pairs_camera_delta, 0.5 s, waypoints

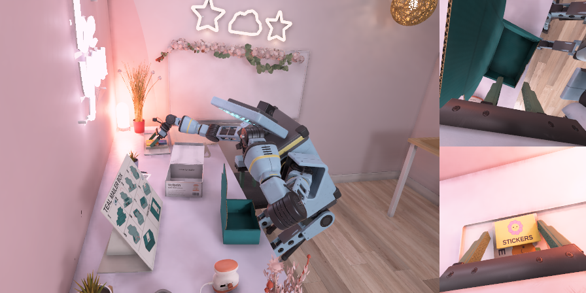R -465 -31 2003, -69 71 12, -26 -40 88, 100. L 114 151 1187, -5 91 41, 97 -6 25, 40. Base. Camera 839, 5 -91 -40

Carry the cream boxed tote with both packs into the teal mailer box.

R: position x=+13 y=-12 z=-1 rotation rx=+0.6 ry=+1.1 rz=-2.7 grip=+10 | L: position x=+0 y=+0 z=+0 rotation rx=-0.4 ry=-0.7 rz=-0.1 | base forward=+0 left=+0 turn_left=+0.0
